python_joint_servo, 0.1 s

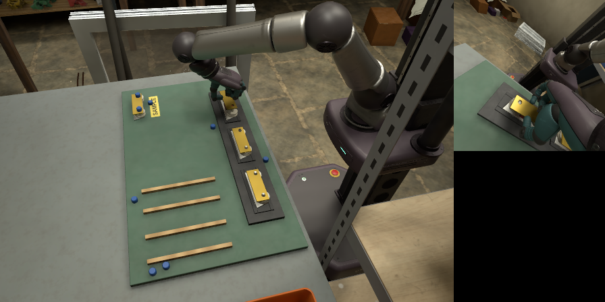R joints -15 44 -45 78 11 102 148, 463 -129 52, 0 0 -100, -100 -3 0, 16, tips 17 25 107, 17 68 108, 6 45 63, -10 42 56, -22 42 51. Torso joints 507. Base. Camera 655 669 737, -15 -65 -75, -97 23 1
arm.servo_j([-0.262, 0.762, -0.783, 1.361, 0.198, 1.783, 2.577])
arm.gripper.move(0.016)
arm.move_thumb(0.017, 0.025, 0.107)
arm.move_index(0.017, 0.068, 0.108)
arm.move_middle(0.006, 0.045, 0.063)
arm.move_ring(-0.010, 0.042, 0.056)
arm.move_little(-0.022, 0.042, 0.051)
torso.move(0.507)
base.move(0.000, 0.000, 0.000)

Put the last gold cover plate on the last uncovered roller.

arm.servo_j([-0.282, 0.767, -0.793, 1.369, 0.193, 1.771, 2.612])
arm.gripper.move(0.001)
arm.move_thumb(0.017, 0.032, 0.104)
arm.move_index(0.018, 0.061, 0.105)
arm.move_ring(-0.011, 0.042, 0.057)
arm.move_little(-0.021, 0.041, 0.051)
